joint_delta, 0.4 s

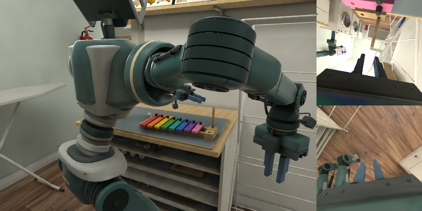R joints 65 124 -85 127 -88 69 15, 189 -499 125, 0 0 -100, -21 -98 0, 23. L joints 44 32 -55 94 -65 40 -63, 486 -35 177, 11 -98 -19, 99 12 0, 26. Torso joints 355. Base. Camera -348 -666 460, 63 72 -29, 75 -66 -2

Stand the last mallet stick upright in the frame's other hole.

R500500500500499500501500 L565657357688135293970500 B500500500
